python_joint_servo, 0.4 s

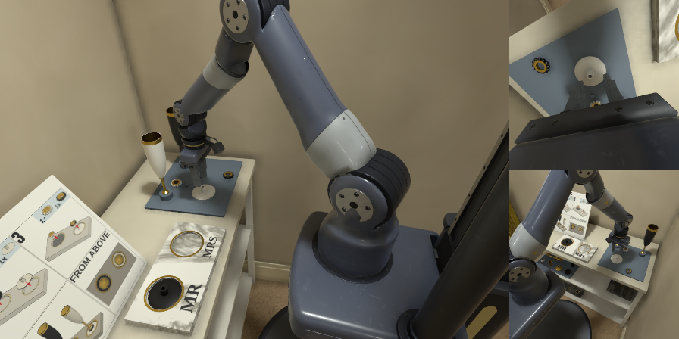R joints 24 50 84 0 46 -25, 501 -198 74, 1 0 -100, 0 100 0, 37. Torso joints 517. Base. Camera 142 444 638, 22 -77 -60, -96 -27 -2
arm.servo_j([0.425, 0.864, 1.464, 0.008, 0.807, -0.432])
arm.gripper.move(0.037)
torso.move(0.517)
base.move(0.000, 0.000, 0.000)

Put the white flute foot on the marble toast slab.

arm.servo_j([0.436, 0.894, 1.448, 0.002, 0.790, -0.440])
